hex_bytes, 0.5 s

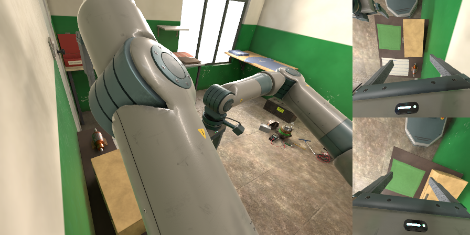R 148 490 434, 0 100 0, -74 0 -68, 128. L -149 217 468, 0 100 0, -73 0 -68, 128. Base. Camera 739, 6 58 81, 99 -10 0

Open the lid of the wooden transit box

8017FB8008008008000008017FA7FF8008008000007F01EA9C2
